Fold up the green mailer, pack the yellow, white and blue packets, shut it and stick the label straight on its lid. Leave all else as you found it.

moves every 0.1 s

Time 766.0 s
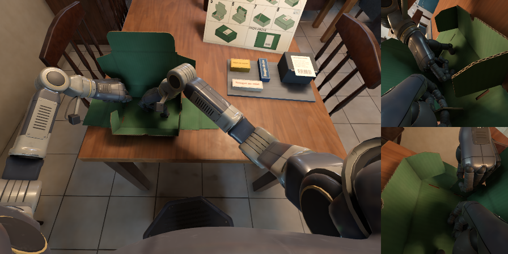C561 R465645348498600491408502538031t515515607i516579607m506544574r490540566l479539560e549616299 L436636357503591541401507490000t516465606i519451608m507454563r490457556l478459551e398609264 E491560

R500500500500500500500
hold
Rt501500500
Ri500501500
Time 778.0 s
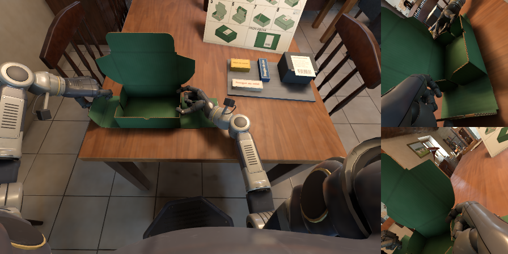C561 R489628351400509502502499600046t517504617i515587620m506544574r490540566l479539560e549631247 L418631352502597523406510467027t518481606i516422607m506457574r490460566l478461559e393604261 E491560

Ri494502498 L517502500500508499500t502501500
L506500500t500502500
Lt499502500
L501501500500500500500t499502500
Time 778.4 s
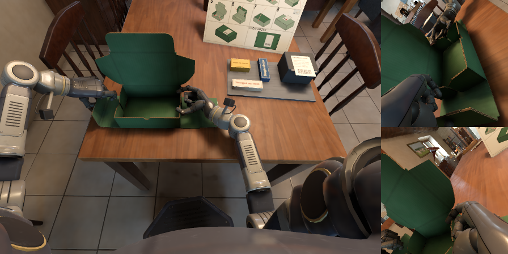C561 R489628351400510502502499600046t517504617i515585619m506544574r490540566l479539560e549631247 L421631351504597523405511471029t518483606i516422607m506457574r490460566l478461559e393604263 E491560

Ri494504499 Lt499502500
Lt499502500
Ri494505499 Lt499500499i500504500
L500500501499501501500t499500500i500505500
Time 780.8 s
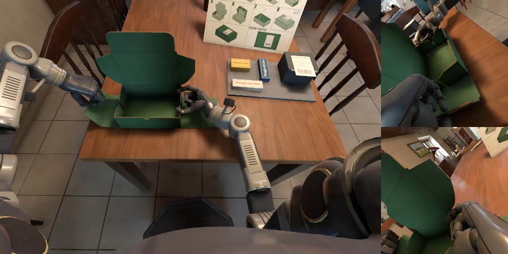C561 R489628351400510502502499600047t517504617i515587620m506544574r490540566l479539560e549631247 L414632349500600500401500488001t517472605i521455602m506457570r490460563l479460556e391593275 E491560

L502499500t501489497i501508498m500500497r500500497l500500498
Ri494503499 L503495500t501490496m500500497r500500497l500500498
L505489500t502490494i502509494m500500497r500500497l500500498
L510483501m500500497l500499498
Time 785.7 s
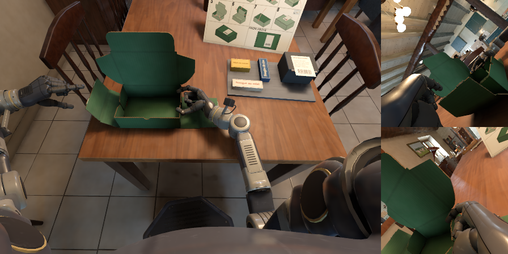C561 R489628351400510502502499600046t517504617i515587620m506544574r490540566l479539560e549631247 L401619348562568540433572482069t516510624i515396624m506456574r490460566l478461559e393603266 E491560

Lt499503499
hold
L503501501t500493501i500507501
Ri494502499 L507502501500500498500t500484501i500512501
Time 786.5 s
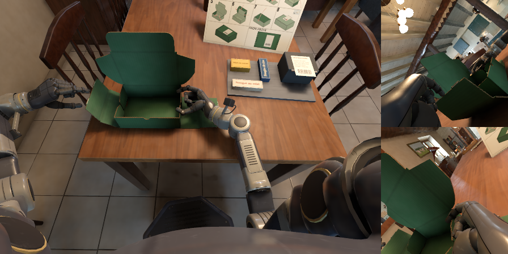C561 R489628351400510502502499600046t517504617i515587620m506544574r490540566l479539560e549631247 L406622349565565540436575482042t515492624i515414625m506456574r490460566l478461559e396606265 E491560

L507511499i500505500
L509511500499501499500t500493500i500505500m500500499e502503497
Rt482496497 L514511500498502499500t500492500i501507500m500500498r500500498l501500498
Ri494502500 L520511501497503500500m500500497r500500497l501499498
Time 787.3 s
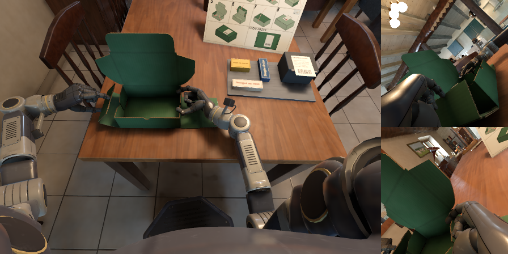C561 R489628351400510502502499600045t517504616i515586621m506544574r490540566l479539560e549631247 L422628348567569529434572481039t515489624i515415625m506456574r490460566l479461560e401611264 E491560

Ri495504499 L527500502496504506500i500502501
L528498502496504508500e501501499
L528496502496504510500i500503501
Ri495504498 L527495501497502510500i500501500
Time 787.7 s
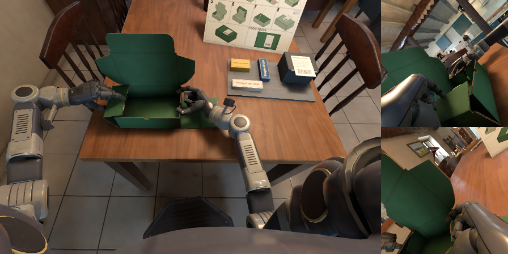C561 R489628351400510502502499600045t517504616i515586620m506544574r490540566l479539560e549631247 L434627348558579521424562481039t515490624i515416626m506456574r490460566l479461560e402612264 E491560

L524496501498501509500t501492500i501507500m500500499r500500499l500500499
L513498500t501486499i501511499m500500497r500500497l500500497
Ri494505499 Lt501491500i500505500
Lt501491499i500505499m500500497
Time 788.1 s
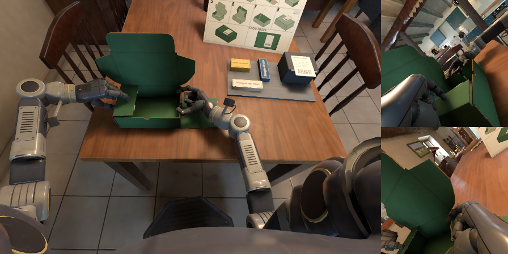C561 R489628351400510502502499600045t517504616i515586619m506544574r490540566l479539560e549631247 L438627348553582520420557481032t514486624i515421626m506456571r490460564l478461557e403613264 E491560

L501500501t501491499i500505499r500499498l501499499
L502501501500500502500t501490499
L505502501500500508500
L507503501500500512500
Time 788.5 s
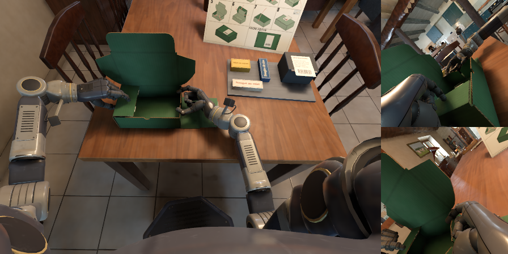C561 R489628351400510502502499600046t517504616i515586620m506544574r490540566l479539560e550631247 L439627348547586520416550481030t514485624i515425625m506456570r490459562l479460556e402613263 E491560

Ri494505499 L506504500500500512500m500500501r500500501
L505504500500500509500t502490499i500501500
L505503500500501507500l500501501
L504503500500501506500
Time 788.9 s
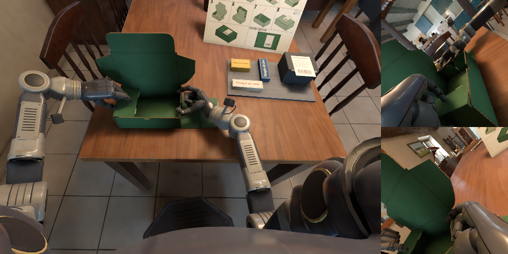C561 R489628351400510502502499600046t517504616i515586620m506544574r490540566l479539560e549631247 L439628348535592520410538481028t514484624i515426625m506456571r490459563l479460557e401612263 E491560

L504504500500500505500
L504504500500500504500
L503504500500501503500
L501504500499501502500
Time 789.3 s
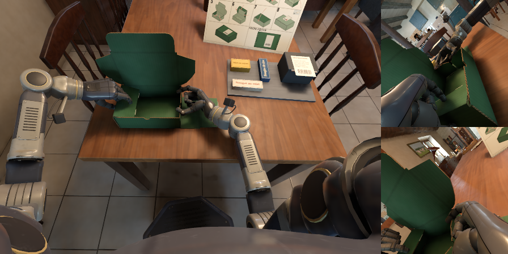C561 R489628351400510502502499600046t517504616i515586620m506544574r490540566l479539560e549631247 L439629348529593521408533481026t514482624i515425625m506456571r490459563l479461557e401611263 E491560

L501504500e497499498
L501505499500500501500t503495499i501502500
L501505499500500502500
L501504500
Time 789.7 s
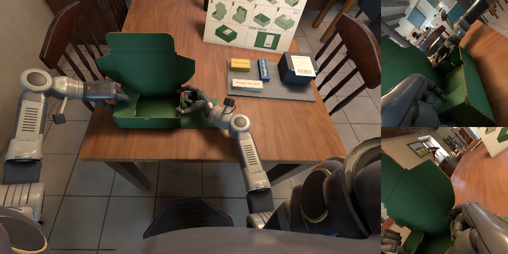C561 R489628351400510502502499600046t517504616i515586620m506544574r490540566l479539560e549631247 L438630347527594521407531481025t514480623i515425625m506456571r490459563l479461557e400611263 E491560

Ri495505500 L500504500
L499504500
L498505499t502494500i500506500
L497504499
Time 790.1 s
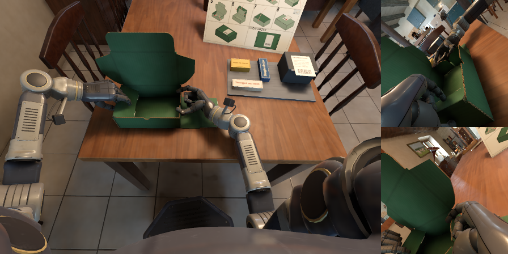C561 R489628351400509502502499600046t517504616i515587620m506544574r490540566l479539560e549631247 L437631347527594521407531481022t515477623i515425625m506456571r490459563l479461557e400611263 E491560

L496504500
L495504500t501496500i501508499
Rt481496498i494503498 L494504500i501508499
L495503500t500497500i501508499
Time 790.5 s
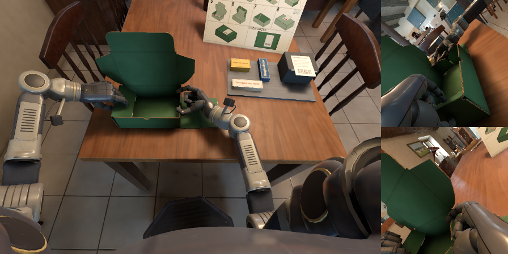C561 R489628351400509502502499600046t517504617i515587620m506544574r490540566l479539560e549631247 L435631347527594521407531481017t516474623i515427625m506456571r490459563l479461557e399611262 E491560

Lt500497500i501507499
Li501508499
L498503500
Ri494503499
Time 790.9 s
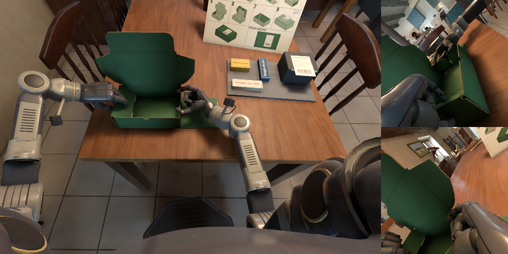C561 R489628351400509502502499600046t517504617i515587620m506544574r490540566l479539560e549631247 L435631347527594521407531481016t515473624i515427625m506456571r490459563l479461557e399611262 E491560

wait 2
L501502501
Ri494502499 L503500501
L505499501t500497500i501509499
L506499501t500495499
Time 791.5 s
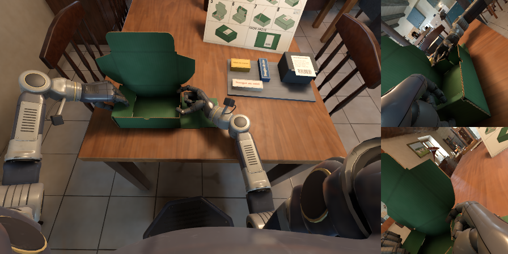C561 R489627351400510502502499600046t517504617i515587620m506544574r490540566l479539560e549631247 L436631347527594521407531481017t515475624i515430625m506456571r490459563l479461557e400611262 E491560

L507498501t501491499
L507498501t502488498i501506499l500500499
L505499502t502485497i501507498m500500499r500500499
Lt502483496i501507498
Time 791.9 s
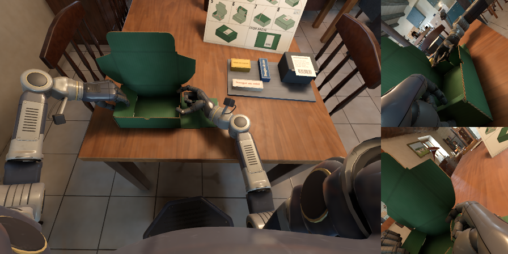C561 R489627351400510502502499600046t517504617i515587620m506544574r490540566l479539560e549631247 L438630347527594520407531481017t515477625i516433625m506456571r490459563l479461557e400611263 E491560

Lt502482496i501508498
Lt502481495m500500499
L503501501t502480495i501508498r500500499l500499499
Ri494502500 L502501500t502479494i500508498
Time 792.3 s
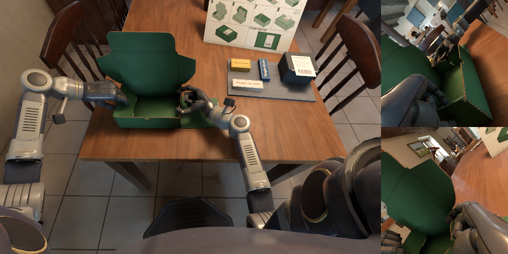C561 R489627351400510502502499600046t517504617i515587620m506544574r490540566l479539560e550631247 L438631347527594521407530481014t515475624i516436624m507456569r490459562l478460556e400611263 E491560

L501502500t503478494i501509497
L501502501t503479494i501510497m500500499
L500502501t503480494i502510497r500499499
L499502500t503480494i502510497
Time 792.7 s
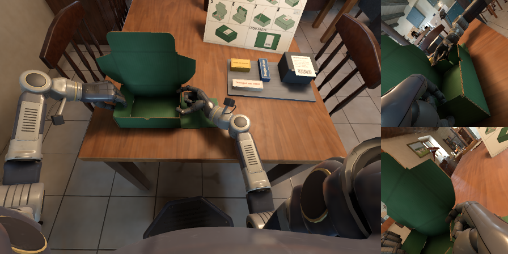C561 R489627351400510502502499600046t517504617i515587620m506544574r490540566l479539560e550631247 L436631347527594521407531481007t515470623i516439623m507456568r490459561l478460555e400611263 E491560

Ri495502499 L498502500t503479493i502512496l501500499
L498502500t503479493i502515495m500500499
L499501500t503479493i502517494r499500499
Lt503479492i502519493l500500499
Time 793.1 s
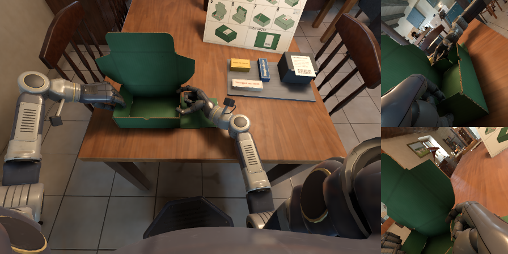C561 R489627351400509502502499600046t517504617i515586620m506544574r490540566l479539560e549631247 L435632347527594521407531481004t516466623i517438624m507456568r490458560l479460555e400611262 E491560

L500501501t503478492i503522492m500499498r500499498l500499498
Lt503482494i502517494m500500497r500499497
Ri494502498 Lt503478492i503522492m500500497l500499498
Lt503483494i502518494m500499497r500499498l500499498
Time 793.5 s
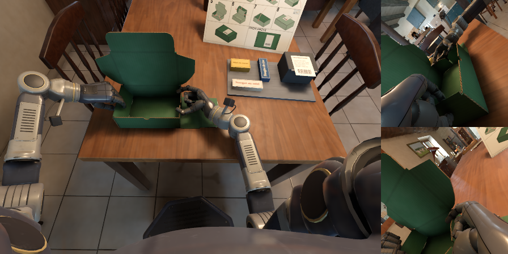C561 R489627351400509502502499600046t517504617i515586620m506544574r490540566l479539560e549631247 L435632347527594520407531481003t515465623i516438625m507456565r490458558l478459552e400611262 E491560

Lt503480492i503520492
Lt504476490i504524490
Lt504478491i503522491m500500499r500499498l500500499
Ri495503499 L501505500t502486495i499514495
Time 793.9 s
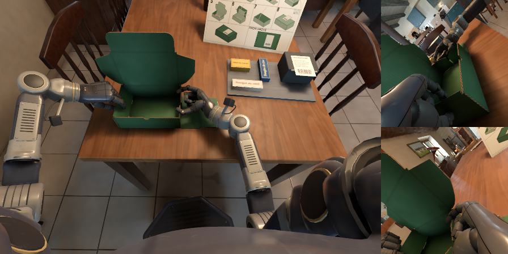C561 R489627351400509502502499600046t517504617i515586619m506544574r490540566l479539560e549631247 L434632347527594521407531481003t516465623i521438625m507455563r490457556l478458551e400611262 E491560

L501509499500500501500t501488496i497512496
Ri494503500 L501513501500500502500t503489496i500511496r499500500
L501516502499500502500t504491497i501511497
Ri495502500 L502519502499500502500t502492498i502512497
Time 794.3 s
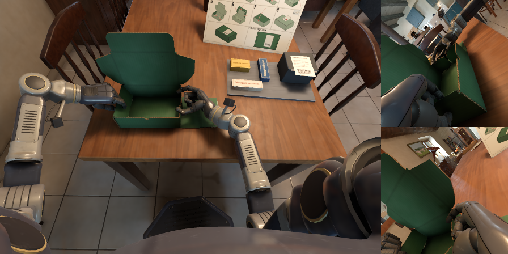C560 R489628352400509503502499600046t517505617i515587620m506544574r490540566l479539560e549631248 L434633347526594522406530481003t514463622i515436624m507455562r490456555l478458550e400612263 E491560

L502522502498500503500t502493498i502511497m500500501
L501522502t502494499i501510498
Lt502494499i501508498
Lt502495499
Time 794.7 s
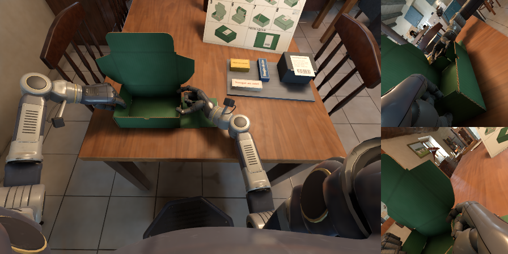C560 R489628352400509502502499600046t517505617i515588620m506544574r490540566l479539560e549631249 L434633348524594523406529482004t514464623i516437625m507454560r489456555l478458550e400612263 E491560

Ri495501499 Lt502495499i501507498
L501521502t502493498i501509497m500501503r500501501l501500501
Ri495500499 L501518502t503484495i502518494
L501515502t504478491i504524491e500500499
Ri496500500 L501511502498500502500t504478491
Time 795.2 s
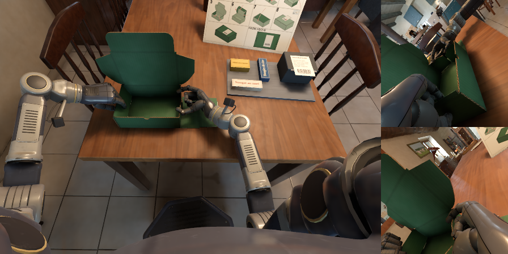C560 R489628352400509502502499600046t517505617i515587620m506544574r490540566l479539560e549631248 L434633347524595522406528482003t514464623i515438624m507454560r490457556l478458551e399611263 E491560

L501508502498500502500t504477490i504523490
Lt504478491i502523490m500501502
Lr500499499
hold
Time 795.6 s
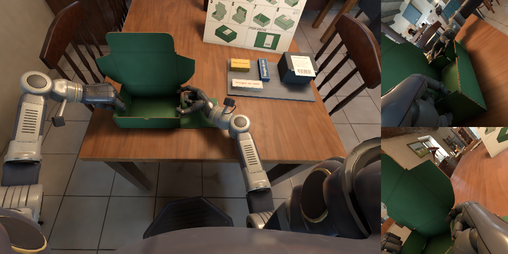C560 R489628351400509502502499600046t517504617i515586620m506544574r490540566l479539560e549631248 L434633347522595522406527481001t515464623i529442624m507454561r490457556l478458551e399611262 E491560

L501508500t504476490
hold
Lt506476490i490521490
hold
hold
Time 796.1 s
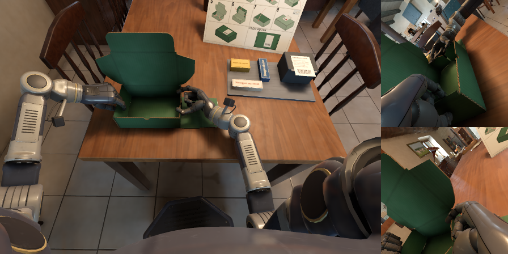C560 R489628351400509502502499600046t517504617i515586620m506544574r490540566l479539560e549631248 L435633347522595521406526481001t514464623i518440624m507454562r490457556l478458551e399611262 E491560

L501509502t509476490i502521491
L500512503t509481493i502515495
Ri495501499 L500516503t509485495i502512496
L501519503t503489496i501511496
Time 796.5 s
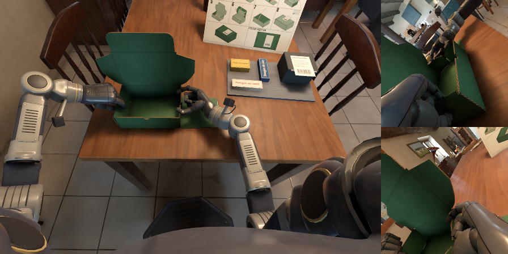C560 R489628352400509503502499600046t517504617i515587620m506544574r490540566l479539560e549631248 L434633347523595522405527482002t513464623i516440624m507454561r490457556l478458551e399611263 E491560

L501522503t503491497i501509497
L500523502t503492498i500507498
L500523502t503493498i500506498
Li500505499
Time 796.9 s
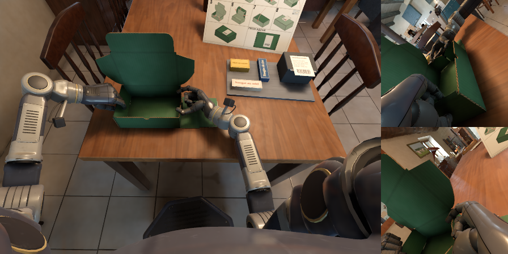C560 R489628352400509502502499600046t517505617i515587620m506544574r490540566l479539560e549631249 L434634348522595523405527482003t513465623i516440624m507454561r490457556l478458551e399611263 E491560

Lt503493499
R496514499t481493499i495502503 L500522502t503494499i500504499
R497511499t481487501i495508505 L500519502
R497507498t479488501i495509505 L500515502497500499500
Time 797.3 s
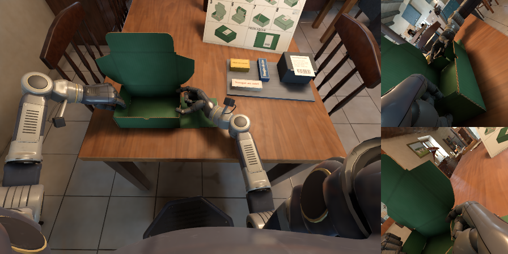C560 R489627352400510502502500600052t516501620i514592625m506544574r490540566l479539560e549631248 L434633347522595522405527482004t513466623i516440624m507454560r490457556l478458551e399611263 E491560

R497503498t482490499 L500510502
R497500498t485492498i497503500 L500507502498500499500i500504499
R498497497t488492497i499501499 L500506502
R499495497t494492498i501500499
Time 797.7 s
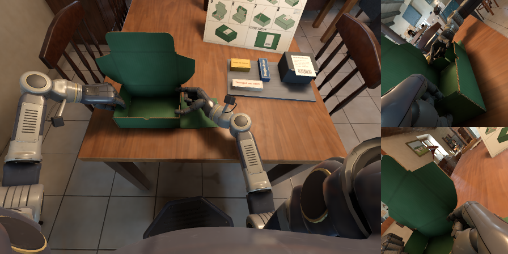C561 R489625350401510502502501600059t507496621i511596626m506544574r490540566l479539560e549631247 L435633346523595521406527482004t513466623i516439625m507454561r490457556l478458551e400611262 E491560

R499494498t499494498i503498499 Lt502494499
R500492498t503495499i503501499
Rt506502503i502500499 L500510501
Rt507507504 L500514501
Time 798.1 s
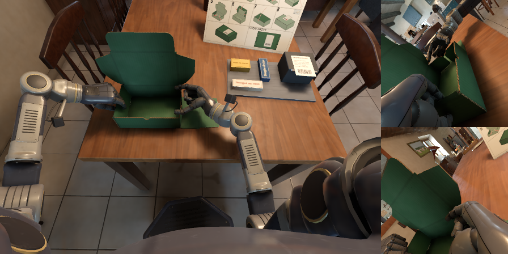C561 R489623350401510502502500600063t510492621i514595626m506544574r490540566l479539560e549631247 L435633347524595521406528482004t513466624i516439625m507454561r490457556l478458551e400611262 E491560

R500500500t506509504 L500518501
L500521501
hold
R499502502499500500500 L499521501
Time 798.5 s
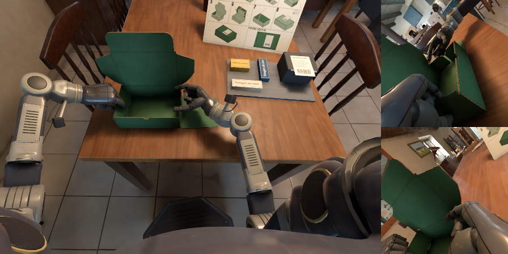C560 R488623350401510502502500600055t515499624i515594626m506544574r490540566l479539560e548631247 L434633347524595523406528482004t513466624i516440625m507454561r490457556l478458551e400612262 E491560

hold
hold
hold
hold
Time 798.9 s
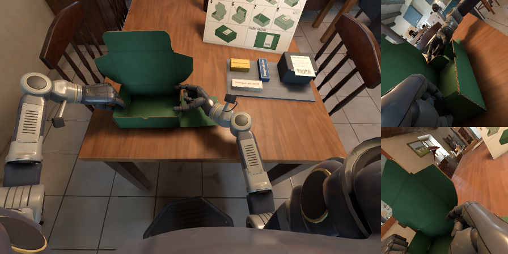C560 R488623350400510502502500600055t515500624i515594626m506544574r490540566l479539560e549631247 L434634347524595523406528482004t513466624i516441624m507454560r490457556l478458551e400612262 E491560

R499502502
R499503503
Lt502494498
R499501503
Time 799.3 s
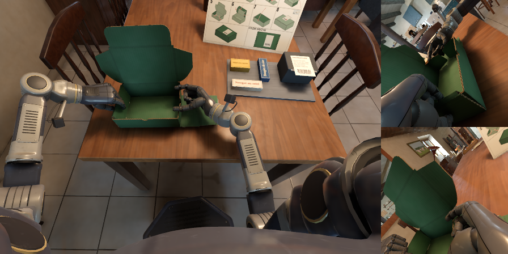C560 R488623350401510502502500600055t515500624i515594626m506544574r490540566l479539560e549631247 L434634347523595523406528482004t513466624i516441624m507454560r490457556l478458551e400612262 E491560

hold
L501520501
hold
Li500502499
